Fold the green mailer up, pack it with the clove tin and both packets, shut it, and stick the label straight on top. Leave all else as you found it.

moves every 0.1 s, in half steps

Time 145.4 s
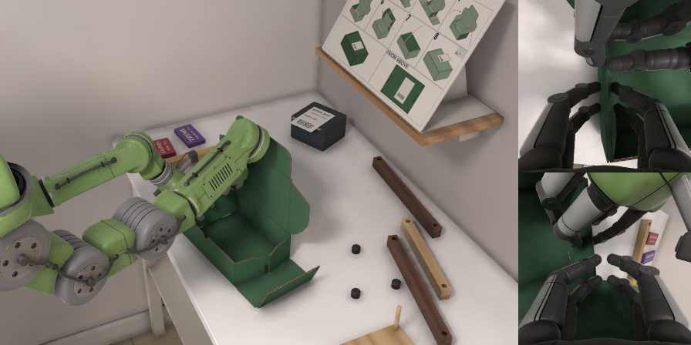C536 R475755586471580552452441565007t518488647i518511647m482511647r482488647e445713493 L465770578554581522552489415011t518515646i518487646m482488646r482522646e362726529

hold
R497506504
R495516507
R494520506
R496518502
R499510498
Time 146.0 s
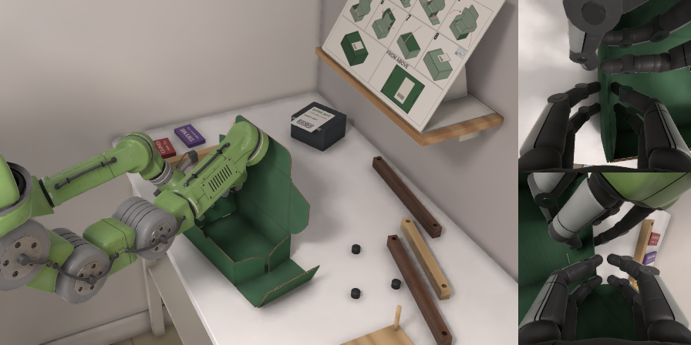C536 R474757587471580552452441565004t518491645i518511647m482511647r482489647e445714494 L465770578554581522552489415011t518515646i518487646m482488646r482522646e362726529

R499508498
Rt500496502 Li499503498m499502499r499499499
Rt500494502
Rt500494503 Lt500492497i499507497m499506498r499495499
Rt500493503 Lt500483492i499520490m499520491r499480493
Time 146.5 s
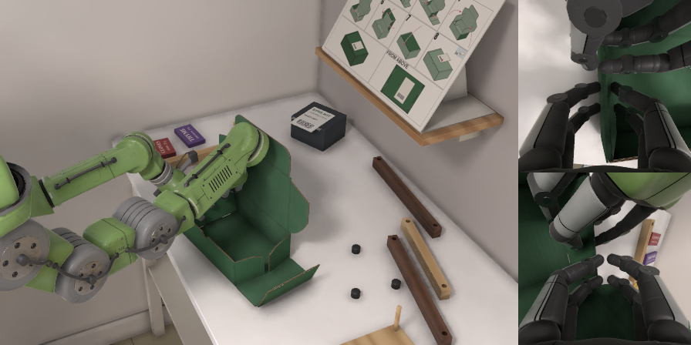C536 R474758587471580552452441565003t518492645i518511647m482511647r482490646e445714494 L465770578554581522552489415010t518514646i518488645m482488646r482521645e362726529

Rt500492503 Lt500473484i499534479m499534479r499465482
Rt500491503r500498500 Lt500470481i499538473m499539473r499462478
Li499537475m499537475r499466480
Rt500491504 Lr499467481
Rt500490504
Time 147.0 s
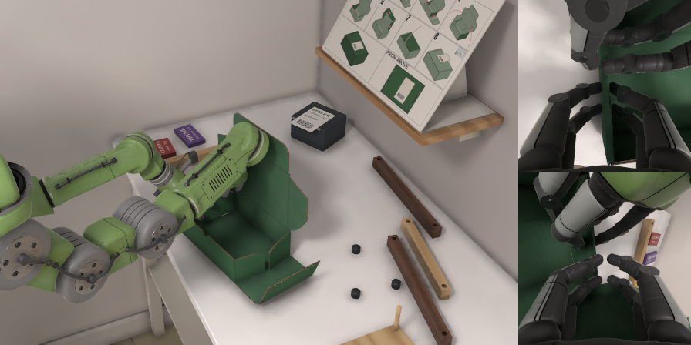C536 R474758587471580552452441565004t519491645i518511647m482511647r482488646e445713494 L465771579554581523552489415005t518511644i518490643m482491644r482516644e363726529

R498508496r500500501
R498520496t499489504r500501500
R498530496
R499540494499500498500t499487505
R499546494t499484506r500497501
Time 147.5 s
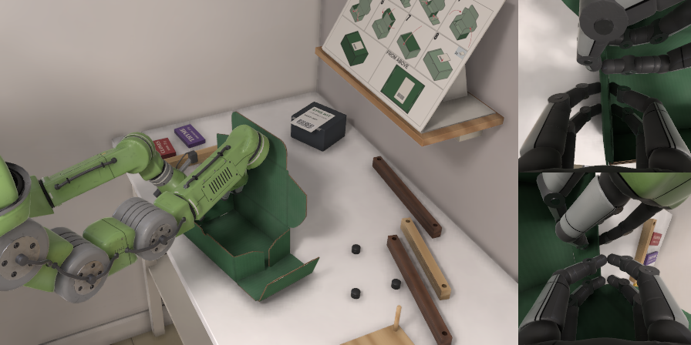C536 R475759587471580552452441564000t519498642i518512647m482511647r482495644e445714494 L464771579554581523552489416005t519511644i518490644m482491644r482515644e363726529

R497544495t499480508r500494503
Rt499476510r500490505
R496536497t498472511r500488506
Rt498469511r500486506
Rt498467511r500484507 Lt500475485i499534478m499533479r499471484
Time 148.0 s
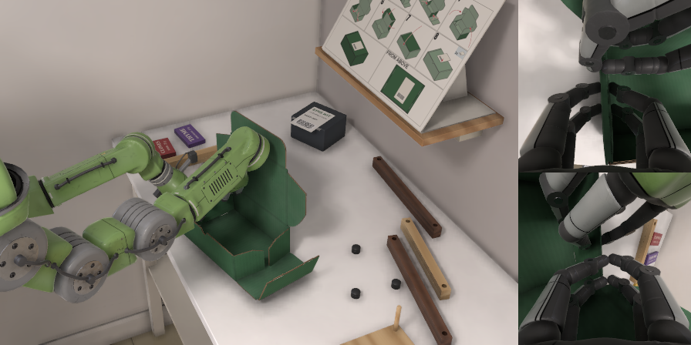C536 R475760587471580553452440564000t519499641i518513647m482511647r482496643e446714494 L464771579554581523553489416005t519510644i518490644m482491644r482515644e363726529

Rt498465511r500483507 Lt500481490i499526486m499525487r499479491
Rt498464511r500481507 Lt500485493i499521490m499520491r499485494
Rt497463511r500480507 Lt500487494i499518492m499516493r499489496
Rt497462510r500480507 Lt500489495i499515493m499514494r499492496
Rt497461509r500479506 Lt500490496i499513494m499512495r499494497
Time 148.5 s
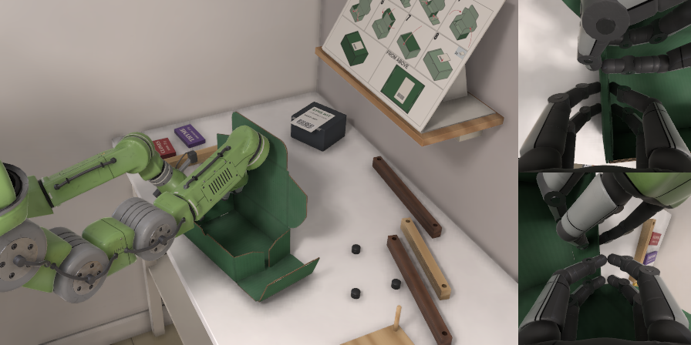C536 R475759587471580553452440564000t519496643i518512647m482511647r482493645e446714494 L464771579554581523553489416007t519511645i518489645m482490645r482517645e363726529

Rt497461509r500479506 Lt500491496i499512495m499510496r499495498
Rt497461509r500478506 Lt500488494i499516493m499514494r499491497
Rt497461508 Lt500478488i499528484m499527484r499477489
Rr500479506 Lt500471481i500537474m500537474r499467480
Rt497461508r500479506 Lr499468481
